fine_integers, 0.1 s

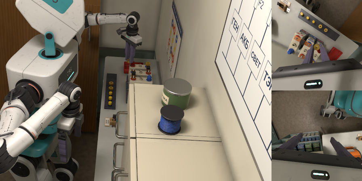R 261 -270 288, 0 0 -100, 0 100 0, 128. L 295 549 216, 0 0 -100, -81 58 0, 26. Base. Camera 626 -1148 1253, -13 80 -59, 97 22 9
26120,-26960,28796,17,31406,16,12800,29470,54907,21606,14312,-27951,-33,2619,0,0,0

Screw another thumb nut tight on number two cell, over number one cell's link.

26127,-26965,28807,21,31406,22,12800,33303,54571,22606,19914,-24275,-27,0,2,0,0
